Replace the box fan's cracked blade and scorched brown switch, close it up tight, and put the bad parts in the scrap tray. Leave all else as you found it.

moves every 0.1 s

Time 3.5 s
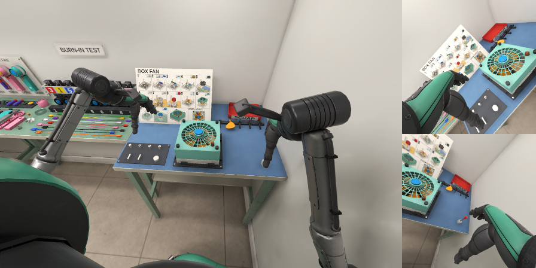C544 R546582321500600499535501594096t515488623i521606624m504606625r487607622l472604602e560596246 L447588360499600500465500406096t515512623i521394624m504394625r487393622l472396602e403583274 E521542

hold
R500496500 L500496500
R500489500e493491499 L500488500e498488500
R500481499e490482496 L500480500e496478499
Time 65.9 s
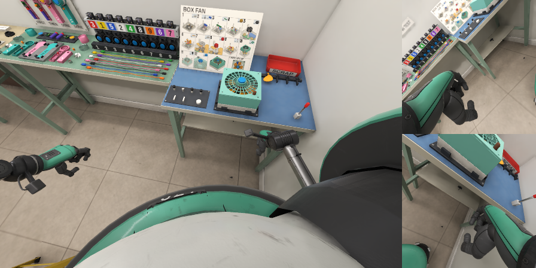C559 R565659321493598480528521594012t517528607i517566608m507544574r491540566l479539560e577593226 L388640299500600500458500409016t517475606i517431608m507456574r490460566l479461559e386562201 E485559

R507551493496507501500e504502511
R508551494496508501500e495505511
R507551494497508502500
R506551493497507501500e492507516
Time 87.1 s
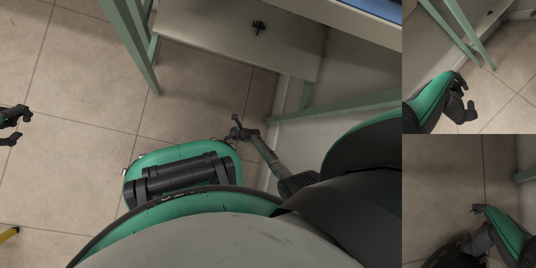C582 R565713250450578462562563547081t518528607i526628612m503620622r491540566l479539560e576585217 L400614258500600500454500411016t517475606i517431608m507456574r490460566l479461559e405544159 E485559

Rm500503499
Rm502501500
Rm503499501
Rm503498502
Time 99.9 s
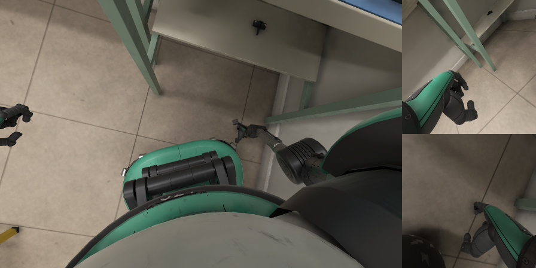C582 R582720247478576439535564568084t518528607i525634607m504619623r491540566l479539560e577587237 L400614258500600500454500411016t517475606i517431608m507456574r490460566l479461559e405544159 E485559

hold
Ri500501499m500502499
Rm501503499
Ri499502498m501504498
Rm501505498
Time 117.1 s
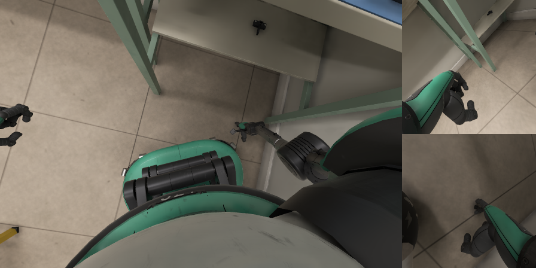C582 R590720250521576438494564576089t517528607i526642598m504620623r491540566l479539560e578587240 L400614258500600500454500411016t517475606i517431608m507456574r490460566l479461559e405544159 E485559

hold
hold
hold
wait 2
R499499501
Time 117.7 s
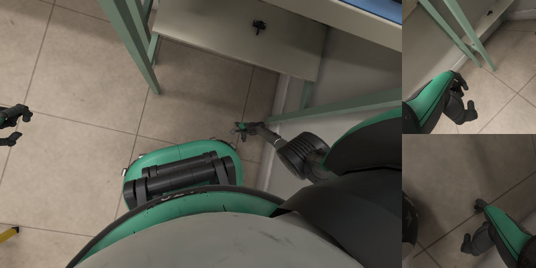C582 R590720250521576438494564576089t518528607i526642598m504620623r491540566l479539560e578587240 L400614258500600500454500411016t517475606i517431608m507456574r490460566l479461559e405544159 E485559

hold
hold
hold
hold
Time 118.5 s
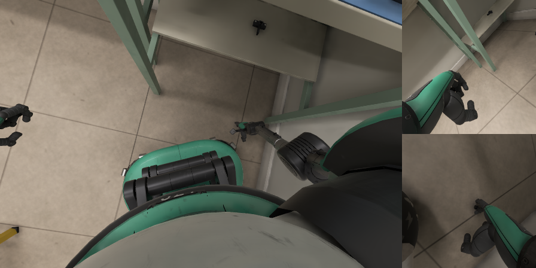C582 R590720250521576438494564576088t517528607i526642599m504620623r491540566l479539560e578587240 L400614258500600500454500411016t517475606i517431608m507456574r490460566l479461559e405544159 E485559

R500500500i499495505
Ri499493507
Ri499494506
Ri499494506
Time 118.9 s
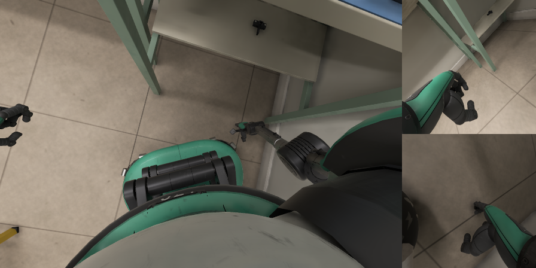C582 R590720250521576438494564576085t518528607i525634607m504620623r491540566l479539560e578587240 L400614258500600500454500411016t517475606i517431608m507456574r490460566l479461559e405544159 E485559

Ri499493506
Ri498495504
Ri498497502
Ri497502498m502502499
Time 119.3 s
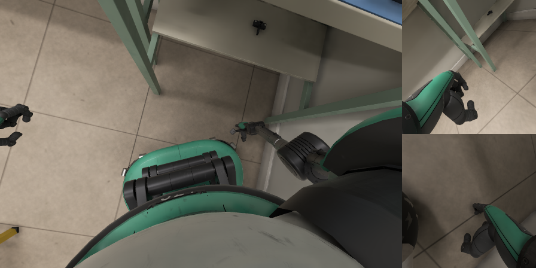C582 R590720250521576438494564577082t517528607i525630611m503619623r491540566l479539560e578587240 L400614258500600500454500411016t517475606i517431608m507456574r490460566l479461559e405544159 E485559

Ri497504496m502503499
Ri497503497m503503499
Ri497501499m504503499
Ri498498502
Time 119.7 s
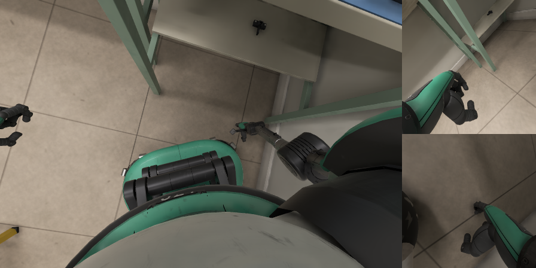C582 R590720250521576438494564577084t517528607i524633608m504620623r491540566l479539560e578587240 L400614258500600500454500411016t517475606i517431608m507456574r490460566l479461559e405544159 E485559

R500499500i499496504
R500497500
R500495500i499493505m502503499
R499494500m500502499
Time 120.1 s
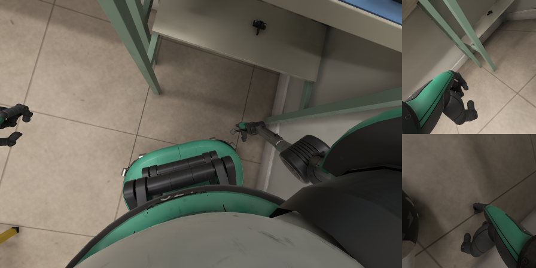C582 R590719250521576438494564577083t518528607i525631610m505620623r491540566l479539560e580586237 L400614258500600500454500411016t517475606i517431608m507456574r490460566l479461559e405544159 E485559

R500493500i499496503m499502499
R500493500i498497502m499502498
R500493500i500501499m499499500
R500493500i501503498
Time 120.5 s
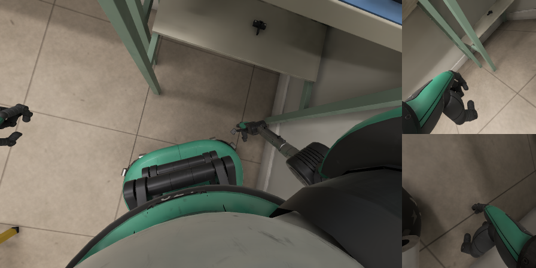C582 R590716250521576438494564577081t517528607i523626613m504622622r491540566l479539560e584585233 L400614258500600500454500411016t517475606i517431608m507456574r490460566l479461559e405544159 E485559

R500495500i501504497
Rm500499501
Ri500502499
Ri500504497
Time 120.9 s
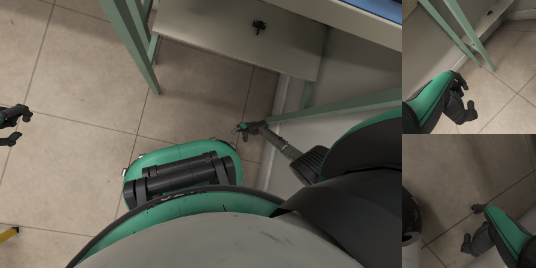C582 R590715250521576438494564576082t517528607i524628612m504620623r491540566l479539560e585584231 L400614258500600500454500411016t517475606i517431608m507456574r490460566l479461559e405544159 E485559

hold
Ri500499500
Ri500499501
hold
R500500501
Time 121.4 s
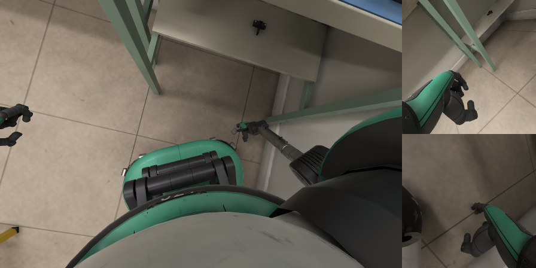C582 R590715250521576438494564577083t518528607i524631610m504620623r491540566l479539560e585584232 L400614258500600500454500411016t517475606i517431608m507456574r490460566l479461559e405544159 E485559

R499502502501502500500
R498504503503505500500
R498504504503506499500
R499504504503506499500
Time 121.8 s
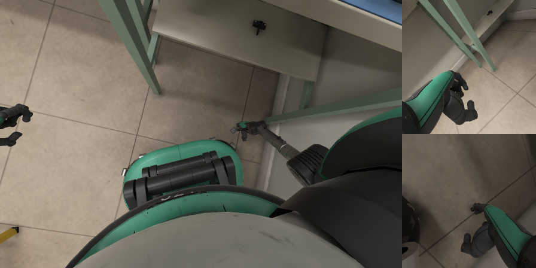C582 R589716251518577439499562579083t517528607i524631610m504620623r491540566l479539560e583585232 L400614258500600500454500411016t517475606i517431608m507456574r490460566l479461559e405544159 E485559

R499505504503506499500
R498505504503506499500
R498504505503506499500
R499504503503506499500
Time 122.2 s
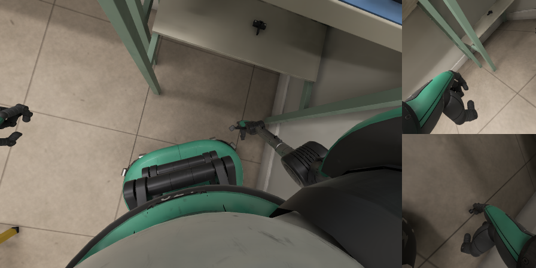C582 R588718253513580441507558581083t517528607i524631610m504620623r491540566l479539560e580586234 L400614258500600500454500411016t517475606i517431608m507456574r490460566l479461559e405544159 E485559

R499502502
hold
R500500500
hold
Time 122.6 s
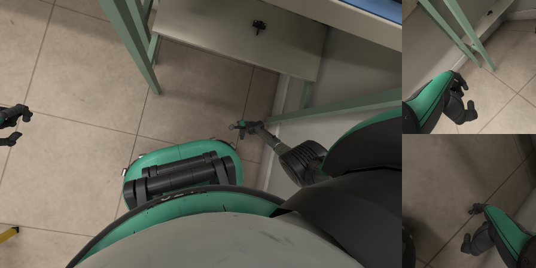C582 R588719254512581442510557582083t517528607i524631610m504620623r491540566l479539560e579586235 L400614258500600500454500411016t517475606i517431608m507456574r490460566l479461559e405544159 E485559

hold
Ri500497502m500503499
hold
hold
hold
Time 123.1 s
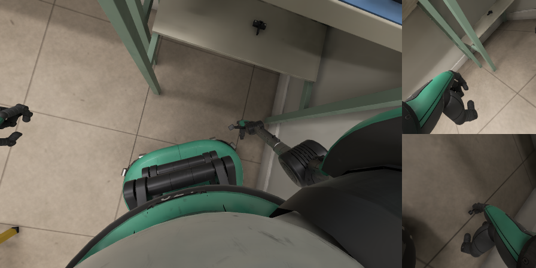C582 R588719254512581442509557582083t517528607i524628612m504623622r491540566l479539560e579586235 L400614258500600500454500411016t517475606i517431608m507456574r490460566l479461559e405544159 E485559

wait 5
R501499500
R503499500
R503501500
R501502501
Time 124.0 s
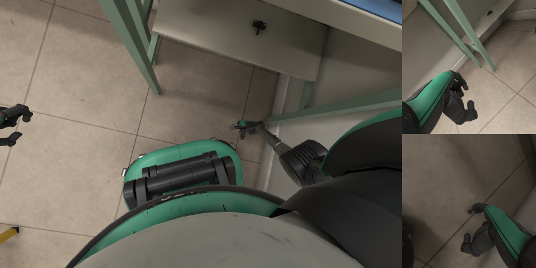C582 R589719254512581442509557582082t518528607i524628612m504623622r491540566l479539560e579586236 L400614258500600500454500411016t517475606i517431608m507456574r490460566l479461559e405544159 E485559

R500503501
R500503500
R500503500
R500503500
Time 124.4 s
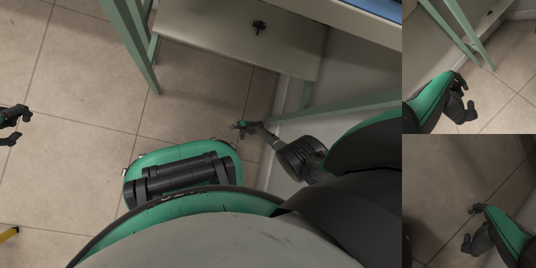C582 R589721254512581442509557582083t517528607i524628612m504623622r491540566l479539560e577587239 L400614258500600500454500411016t517475606i517431608m507456574r490460566l479461559e405544159 E485559

hold
R500501500
R500501500
hold
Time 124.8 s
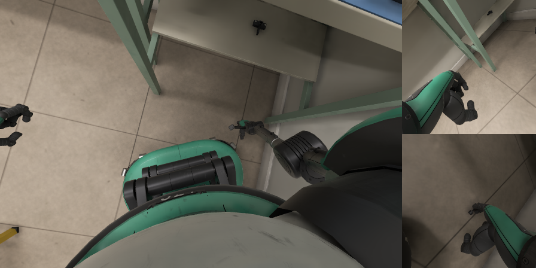C582 R589721254512581442509557582083t517528607i524628612m504623622r491540566l479539560e575587241 L400614258500600500454500411016t517475606i517431608m507456574r490460566l479461559e405544159 E485559

R500501500m500501500
Rm501502499
R500500499m501503499
Rm501505498
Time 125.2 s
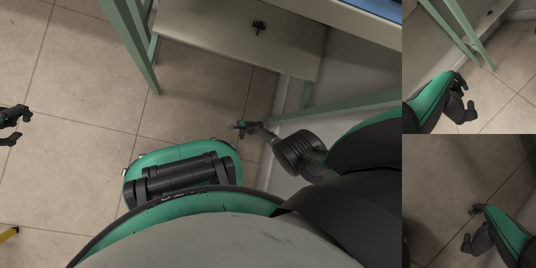C582 R589722254512581443509556582082t518528607i524628612m504622622r491540566l479539560e575587242 L400614258500600500454500411016t517475606i517431608m507456574r490460566l479461559e406544159 E485559

Rm502507497
Rm501508497
Rm501508497
Rm500509496
Ri499491506m500501499
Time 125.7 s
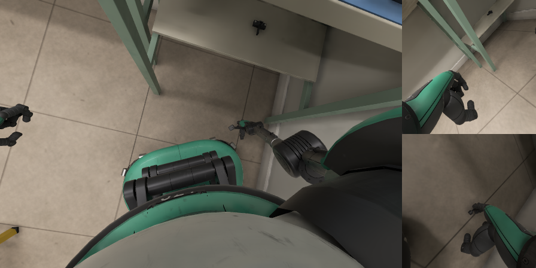C582 R589722254512581443509556582082t517528607i524627613m505623622r491540566l479539560e575587241 L400614258500600500454500411016t517475606i517431608m507456574r490460566l479461559e406544159 E485559

Rm499497501
Rm499493502
Ri499498501m499490502
hold
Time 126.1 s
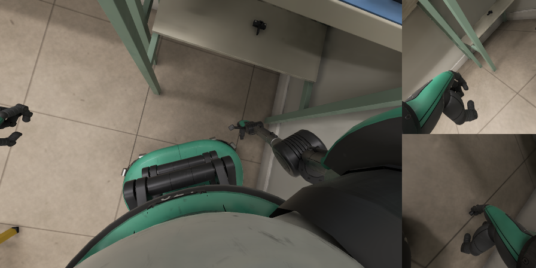C582 R589722254512581442509557582074t517528607i523619618m503614624r491540566l479539560e575587241 L400614258500600500454500411016t517475606i517431608m507456574r490460566l479461559e405544159 E485559

Rm500501500
Rm501505500
Rm501505499
hold
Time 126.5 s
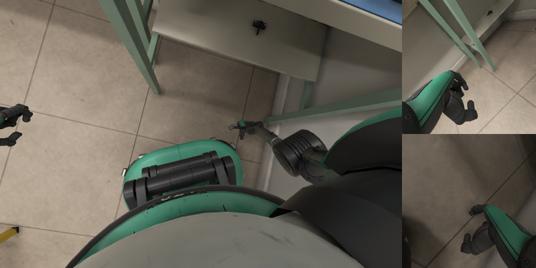C582 R589722254512581442509557582076t518528607i522619618m504618623r491540566l479539560e575587242 L400614258500600500454500411016t517475606i517431608m507456574r490460566l479461559e405544159 E485559

hold
hold
hold
hold
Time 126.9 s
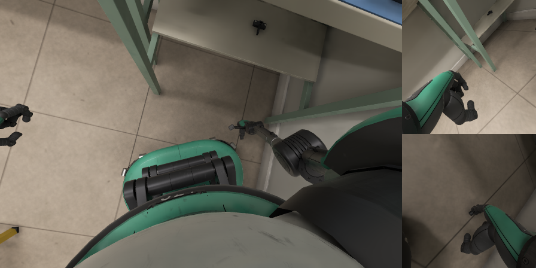C582 R589722254512581442509557582076t518528607i522619618m504618623r491540566l479539560e575587242 L400614258500600500454500411016t517475606i517431608m507456574r490460566l479461559e405544159 E485559

R500500500
hold
hold
hold
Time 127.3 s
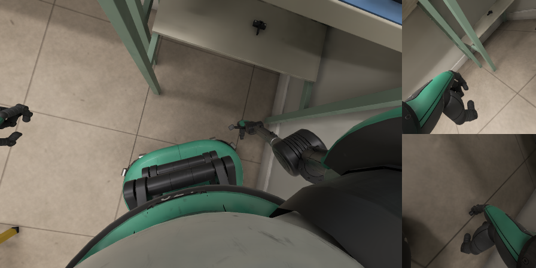C582 R589722254512581442509557582076t518528607i522619618m504618623r491540566l479539560e575587242 L400614258500600500454500411016t517475606i517431608m507456574r490460566l479461559e405544159 E485559

R500500500i499493504m500495501
hold
hold
hold
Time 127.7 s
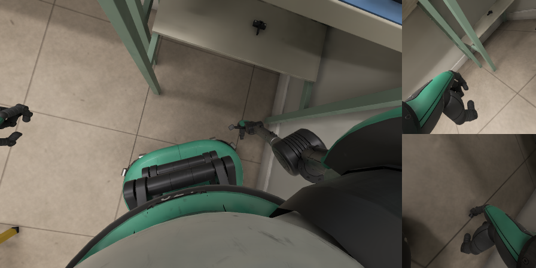C582 R589722254512581442509557582070t518528607i522612622m504614624r491540566l479539560e574587242 L400614258500600500454500411016t517475606i517431608m507456574r490460566l479461559e405544159 E485559

hold
hold
hold
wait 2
R500501500
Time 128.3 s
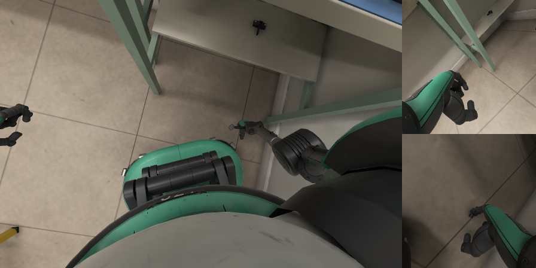C582 R589722254512581442509557582070t517528607i522612622m504614624r491540566l479539560e574587242 L400614258500600500454500411016t517475606i517431608m507456574r490460566l479461559e405544159 E485559

R500502500
hold
hold
Rm500500501
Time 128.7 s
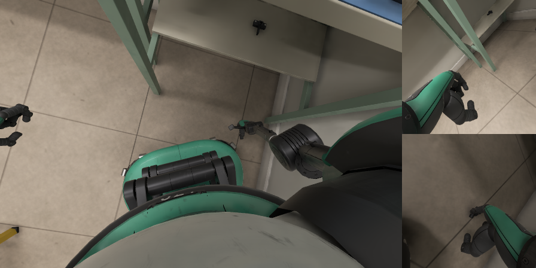C582 R589722254512581442509557582070t517528607i522612622m504613624r491540566l479539560e573588245 L400614258500600500454500411016t517475606i517431608m507456574r490460566l479461559e405544159 E485559

hold
hold
Rm499501500
Ri500494503m500493501
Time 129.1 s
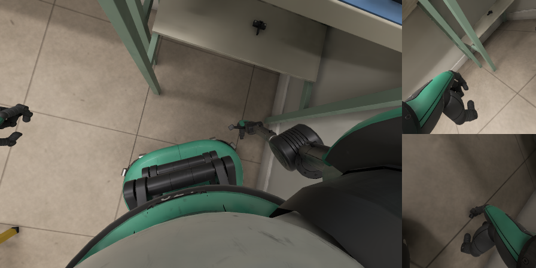C582 R589722255512581443509557582070t517528607i522612622m504612625r491540566l479539560e573588245 L400614258500600500454500411016t517475606i517431608m507456574r490460566l479461559e405544159 E485559

Rm500489500
hold
Rm500500499
R500500500m500505500
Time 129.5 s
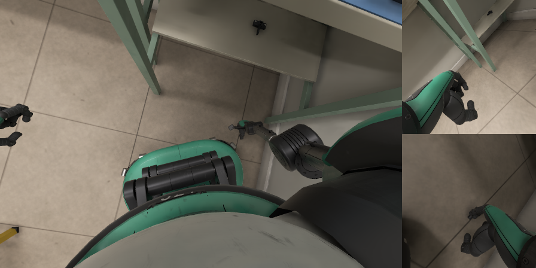C582 R589722254512581442509557582062t517528607i522606624m504603625r491540566l479539560e573588245 L400614258500600500454500411016t517475606i517431608m507456574r490460566l479461559e405544159 E485559

hold
hold
Rm500501500
hold
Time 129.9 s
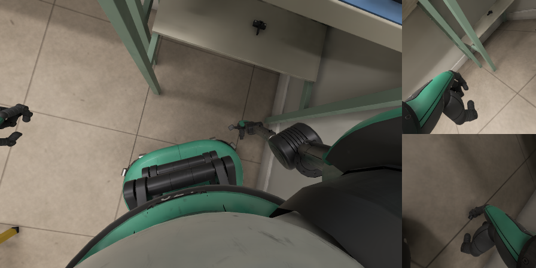C582 R589722254512581442509557582064t518528607i522606624m504607625r491540566l479539560e572588246 L400614258500600500454500411016t517475606i517431608m507456574r490460566l479461559e405544159 E485559

hold
Ri500494501m500486500
hold
Ri500494501
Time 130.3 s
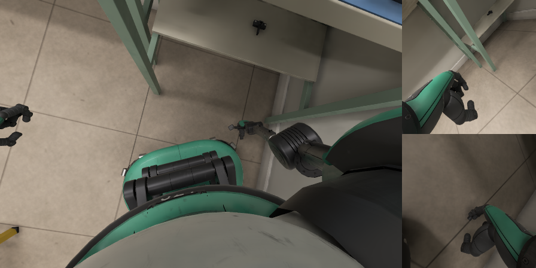C582 R589722254512581442509557582056t518528607i521601625m504596625r491540566l479539560e572588246 L400614258500600500454500411016t517475606i517431608m507456574r490460566l479461559e405544159 E485559

Ri500493500
hold
hold
hold
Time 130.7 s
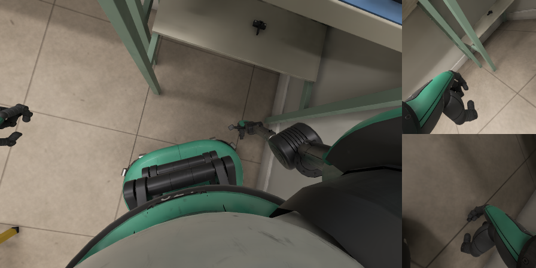C582 R589722254512581442509557582051t518528607i521594625m504594625r491540566l479539560e572588246 L400614258500600500454500411016t517475606i517431608m507456574r490460566l479461559e405544159 E485559

hold
hold
hold
hold
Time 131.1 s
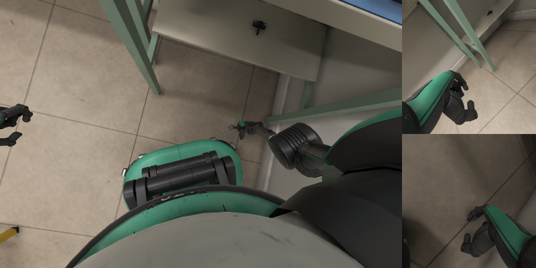C582 R589722254512581442509557582051t518528607i521593625m504594625r491540566l479539560e572588246 L400614258500600500454500411016t517475606i517431608m507456574r490460566l479461559e405544159 E485559

hold
hold
hold
hold
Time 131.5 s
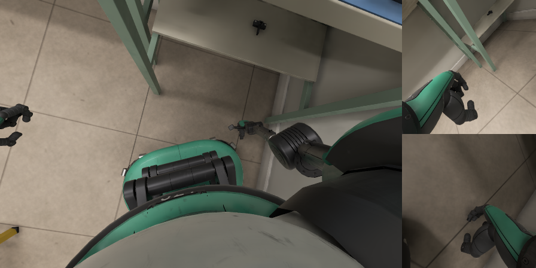C582 R589722254512581442509557582051t518528607i521593625m504594625r491540566l479539560e572588246 L400614258500600500454500411016t517475606i517431608m507456574r490460566l479461559e405544159 E485559

hold
R500500498
R499501495
R499501493
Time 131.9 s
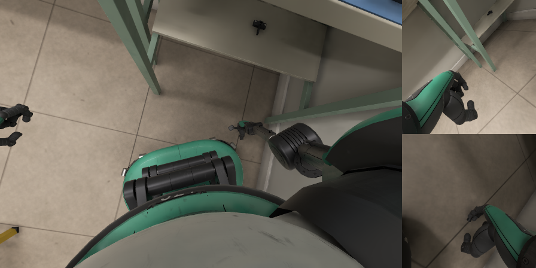C582 R589723253512581442509557582051t518528607i521593625m504594625r491540566l479539560e572588246 L400614258500600500454500411016t517475606i517431608m507456574r490460566l479461559e405544159 E485559

R499501493
R500501492
R499501492
R500500494
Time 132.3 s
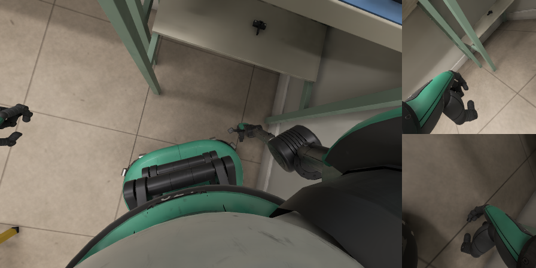C582 R588723250512581442509557582051t518528607i521593625m504594625r491540566l479539560e572588244 L400614258500600500454500411016t517475606i517431608m507456574r490460566l479461559e405544159 E485559

hold
R503496505501500499500e514497488
R501491504e526494479
R497489500499500501500e527492478
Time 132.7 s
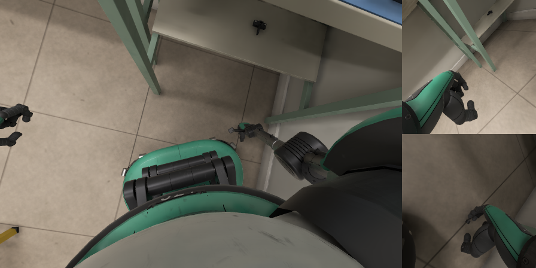C582 R589721251513581443510556582051t518528607i521593625m504594625r491540566l479539560e578587238 L400614258500600500454500411016t517475606i517431608m507456574r490460566l479461559e405544159 E485559

R496489499499502501500e520493482
R495493499501507499500e508497486
R492498497502513498500
R491500495501517497500
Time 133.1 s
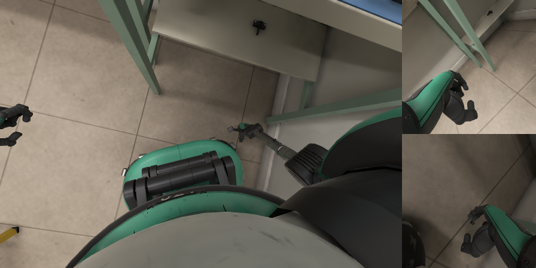C582 R586719250508581442519556581051t518528607i521593625m504594625r491540566l479539560e582585232 L400614258500600500454500411016t517475606i517431608m507456574r490460566l479461559e405544159 E485559

R490501496501518497500
R491501496502518497500
R491501496502517497500
R491501497501517496500
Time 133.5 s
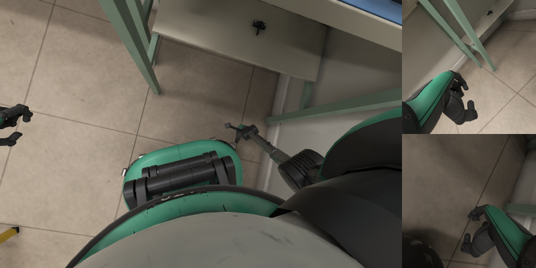C582 R582719248497583444542552574051t518528607i521593625m504594625r491540566l479539560e578586229 L400614258500600500454500411016t517475606i517431608m507456574r490460566l479461559e405544159 E485559

R490501497501517496500
R490501497502517497500
R491501498502517497500
R492501498502517497500
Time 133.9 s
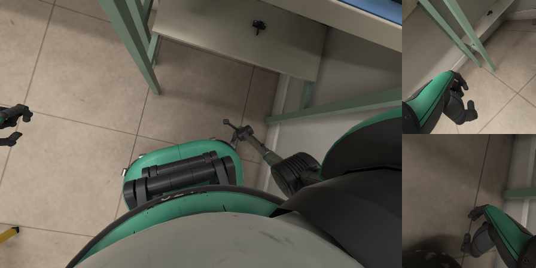C582 R578719247487584448563548562051t518528607i521593625m504594625r491540566l479539560e573588228 L400614258500600500454500411016t517475606i517431608m507456574r490460566l479461559e405544159 E485559

R492501498502517497500
R493501498501517497500
R492501499501516497500
R495500499501510498500
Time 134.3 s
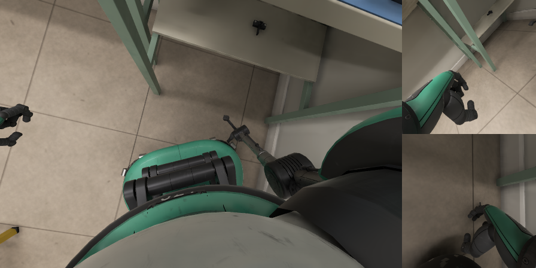C582 R574720247479586454578543545051t518528607i521593625m504594625r491540566l479539560e569588228 L400614258500600500454500411016t517475606i517431608m507456574r490460566l479461559e405544159 E485559

hold
hold
hold
Ri500504501m500516499
Ri500509499m500524496
